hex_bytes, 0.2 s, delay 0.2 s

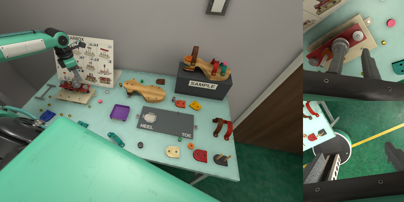R 569 136 130, 0 100 0, 89 0 -46, 110. L -402 506 569, 0 100 0, 57 0 -82, 30. Base. Head 27 52. Camera 658, 0 79 61, 100 0 0

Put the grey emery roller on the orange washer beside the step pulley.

8008008008008008000007FB7FE805800800800B9F800800800800800
